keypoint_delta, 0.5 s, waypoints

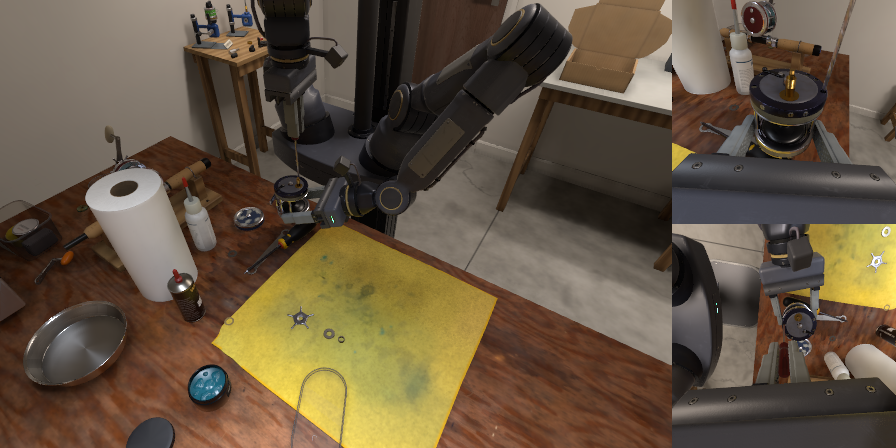R -77 351 634, 0 100 0, -35 0 -94, 11. L -89 523 606, -91 34 25, 27 1 96, 69. Base. Camera 594, 0 69 73, 100 0 0

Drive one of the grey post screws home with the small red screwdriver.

R499499498508499476491499525 L501499500496498491501499510 B500500500
